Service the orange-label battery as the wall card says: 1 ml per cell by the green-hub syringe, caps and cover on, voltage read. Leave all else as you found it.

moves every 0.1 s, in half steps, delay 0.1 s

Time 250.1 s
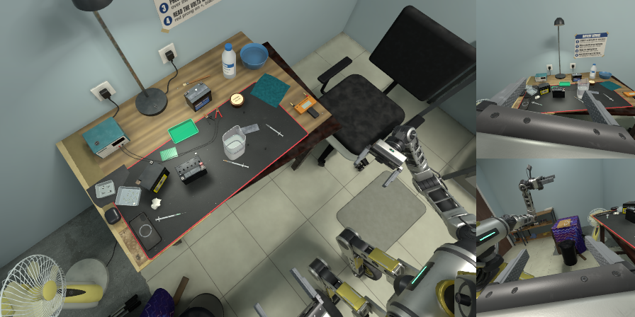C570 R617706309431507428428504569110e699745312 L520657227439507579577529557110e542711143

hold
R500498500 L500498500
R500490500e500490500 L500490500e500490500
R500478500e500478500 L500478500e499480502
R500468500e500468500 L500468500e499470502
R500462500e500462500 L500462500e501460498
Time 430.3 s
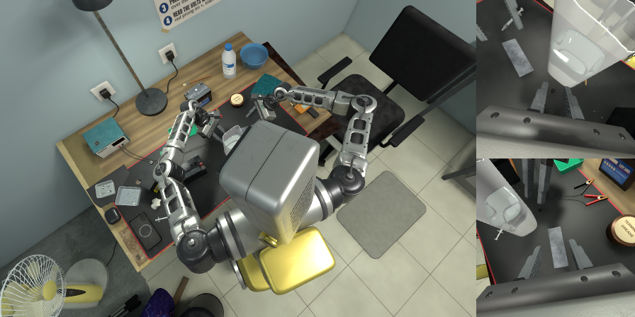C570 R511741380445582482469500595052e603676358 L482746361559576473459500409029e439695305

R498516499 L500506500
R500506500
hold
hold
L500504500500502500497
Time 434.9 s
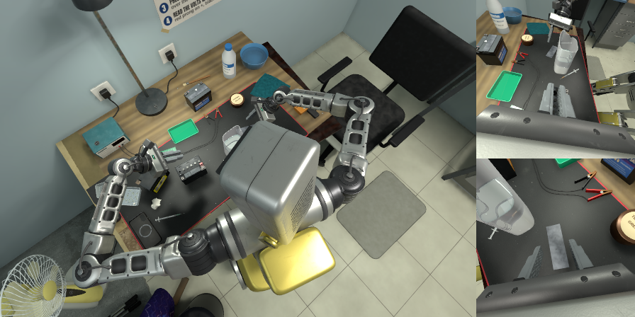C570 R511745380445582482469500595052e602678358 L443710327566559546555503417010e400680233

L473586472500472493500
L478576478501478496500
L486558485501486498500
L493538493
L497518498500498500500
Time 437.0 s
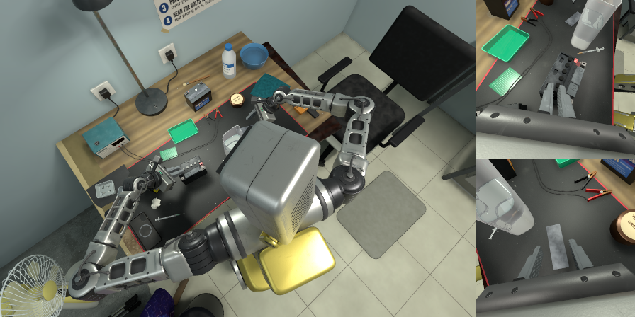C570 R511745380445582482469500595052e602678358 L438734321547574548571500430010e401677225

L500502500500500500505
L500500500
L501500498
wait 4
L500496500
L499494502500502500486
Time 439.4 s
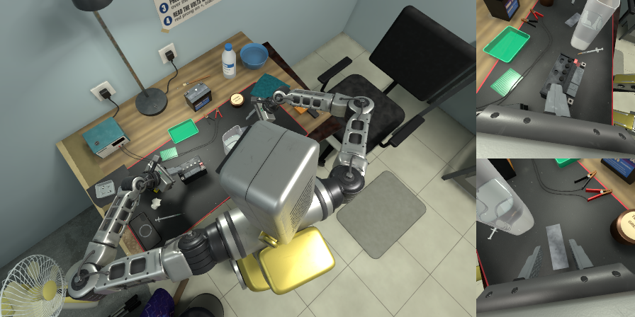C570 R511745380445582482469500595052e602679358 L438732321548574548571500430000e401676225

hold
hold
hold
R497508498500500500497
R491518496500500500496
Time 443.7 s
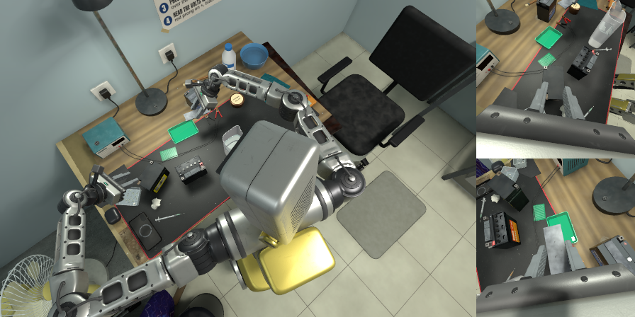C570 R449719377449582475457500590036e543670358 L401712306539574554581500441030e407657211

R454506421
R474510413502496501500
R492512408500494500500e519490508
R504514404499494502500e517486511
R508516399499496502500
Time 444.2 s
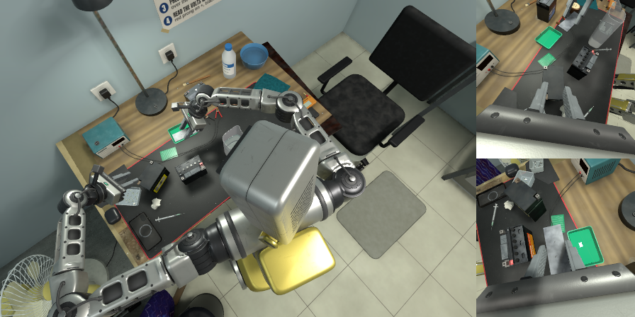C570 R441721354450582473453500588036e539669356 L401712306539574554581500441030e407657211

R509520400500496500500
R509520405498494499500
R508524421
R506528441500496500500
R503526463
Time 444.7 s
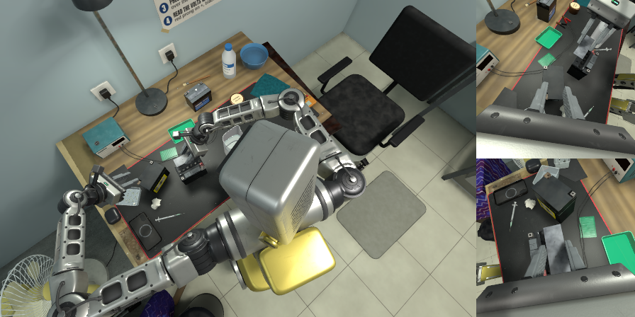C570 R444727330450582471450500586036e541667357 L401712306539574554581500441030e407657211

R501520481
R502512494
R501504498
hold
hold
R499502502500502500500
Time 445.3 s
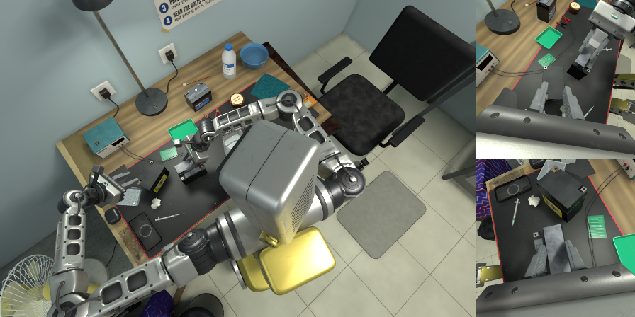C570 R444731326451582471449500586036e540668357 L401712306539574554581500441030e407657211

R501506503
R501510503500504500500
R502512501
R500510500
R500506500500500500510
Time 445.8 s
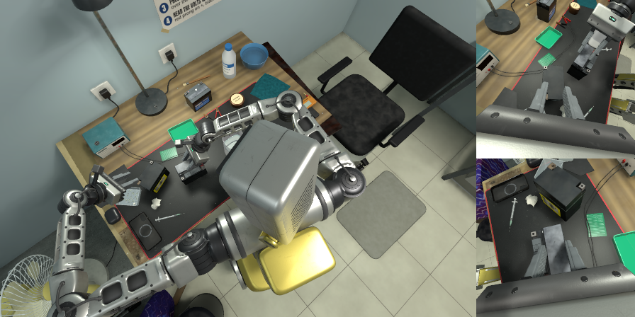C570 R444733326450582472451500587036e540668357 L401712306539574554581500441030e407657211

hold
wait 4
R500496500
R502492501500500500460
R502492501499502502460
R500498500498502499460
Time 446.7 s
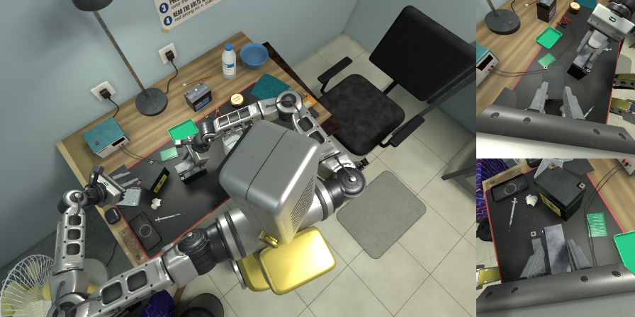C570 R444733326450582472451500587046e540668357 L401712306539574554581500441030e407657211

R500504500500500500500
R498508499
R500516500500500500483
R500524500
R502532501
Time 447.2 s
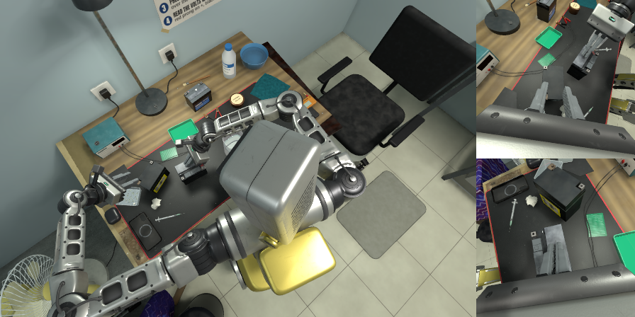C570 R444733326449581472451500587002e540669357 L401712306539574554581500441030e407657211

R502534501
hold
R501524503
R502506501
R502488501
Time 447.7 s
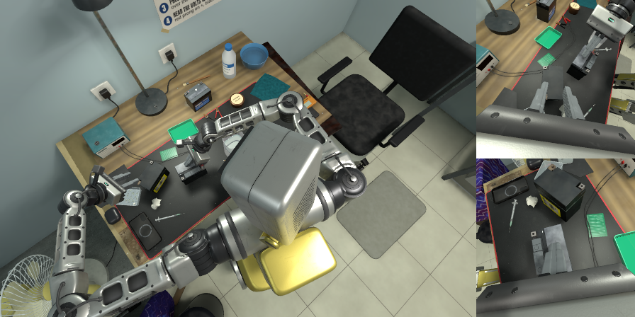C570 R444733326448580471452500587000e540670357 L402712306539574554581500441030e407657211

R501472503
R500466500
R500482500
hold
hold
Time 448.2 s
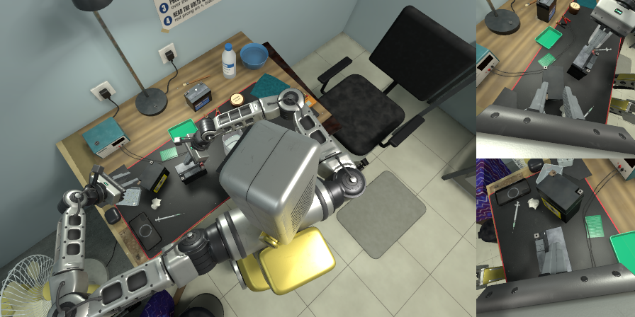C570 R444728326450582472452500587000e541666357 L401712306539574554581500441030e407657211

R500486500
R505472503
R518458512
R534448521501498498500
R551442532502498497500
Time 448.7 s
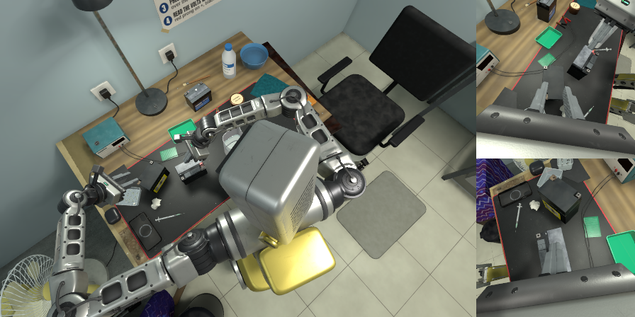C570 R446723328450582472452500587000e543663358 L401712306539574554581500441030e407657211

R566442542503496495500
R574444548
R577448550503496495500e576470513
R581456552502496494500e577474508
R582462553502498494500
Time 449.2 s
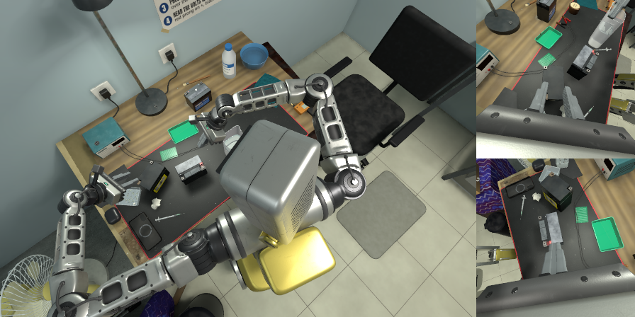C570 R464707339453584473449499586000e561655363 L401712306539574554581500441030e407657211

R586474555503498495500
R588486555503496495500
R590494556503496495500
R590500556503496495500
R589502558502496494500
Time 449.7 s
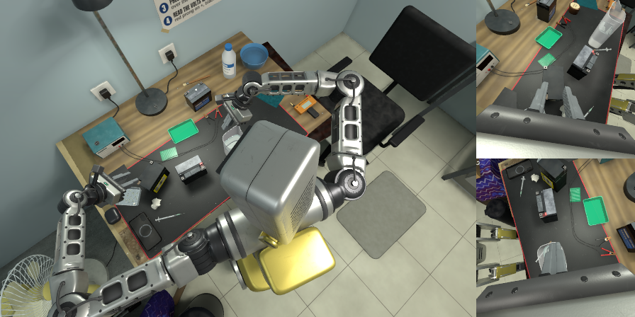C570 R487701354457587474447499585000e583653363 L401712306539574554581500441030e407657211

R591502559502498494500e563504485
R591502559503498495500e564500480
R592500557503496495500
R592500557503496495500
R591502559503498495500
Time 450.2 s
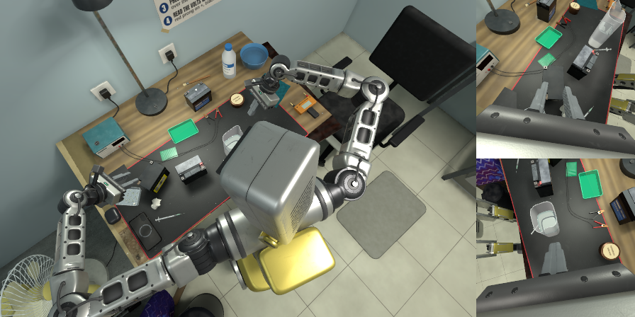C570 R512701370462589475444499583000e601655359 L401712306539574554581500441030e407657211

R591502559504498493500
R591500559503496492500
R591500559502496494500
R590502556503498495510e523498487
R590502556503498495508
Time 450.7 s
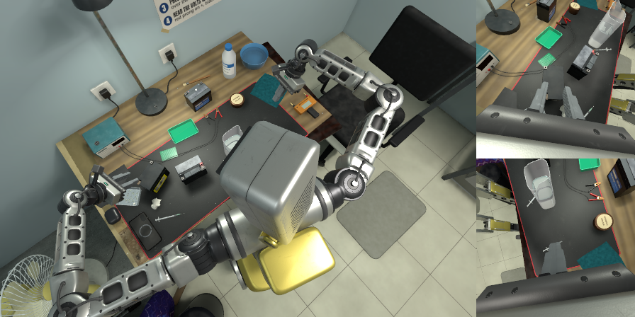C570 R537701386467591477442500581000e611658354 L401712306539574554581500441030e407657211

R589504558503498495515
R584520554503498495500
R579534551503496495527
R574550548504496493500
R569564544504498493519
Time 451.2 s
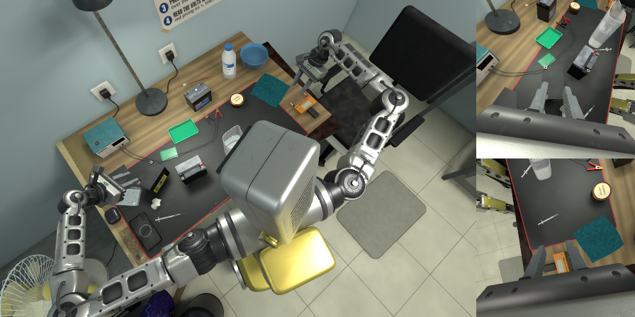C570 R560705401471593479440500580044e615659352 L401712306539574554581500441030e407657211

R566572542503498495500
R564576541503496495513
R562578540503496495500
R561576539503498495500
R553572533503498495500
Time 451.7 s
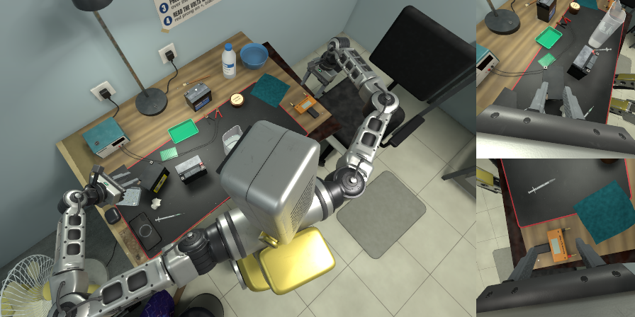C570 R578724413476595480437500578076e612666355 L401712306539574554581500441030e407657211

R538564526
R523550516504500498500
R512534508
R505516503
hold
